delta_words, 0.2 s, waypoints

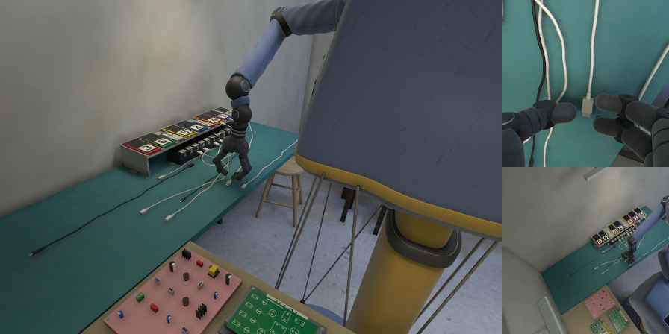R -55 598 971, -15 98 -9, 95 12 -30, 20, tips 0 -22 159, 15 21 160, -15 21 160. Base. Camera 629, 3 49 87, 100 -5 0

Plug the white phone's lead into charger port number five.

R right 1 down 14 cw 1 open 1t500500500i500502500m500500500 B500500500
